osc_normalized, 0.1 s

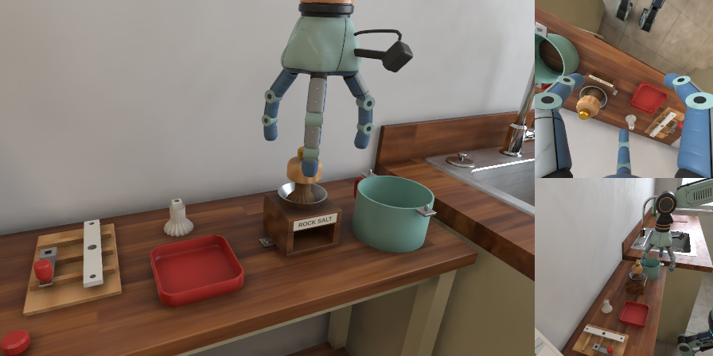R 359 9 220, 0 0 -100, 16 99 0, 123, tips 0 -69 147, 60 35 147, -60 35 147. Base. Camera -8 287 381, 79 -45 -42, -49 -87 3

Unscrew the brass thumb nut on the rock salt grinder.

[0.041, -0.024, 0.012, 0.000, 0.001, -0.140, -0.50, 0.000, 0.009, 0.002, -0.014, -0.008, 0.002, 0.014, -0.008, 0.002, 0.000, 0.000, 0.000]
